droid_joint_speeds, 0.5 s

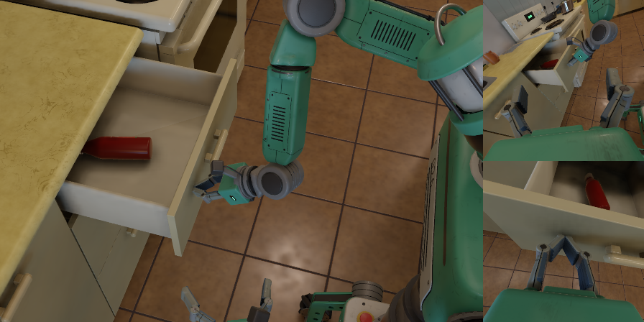R joints 113 0 34 114 33 66 146, 551 -95 101, 82 -3 -57, -4 -100 0, 0. L joints 141 52 12 137 89 -30 -11, 415 177 271, 43 -88 -22, -90 -40 -16, 116. Torso joints 255. Camera 305 537 1162, 13 -56 -82, -97 -24 0

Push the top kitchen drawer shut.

[-0.13, -0.01, -0.08, -0.62, -0.05, -0.37, -0.20, 1.00, 0.00, 0.00, 0.00, 0.00, 0.00, 0.00, 0.00, 0.00, 0.000]
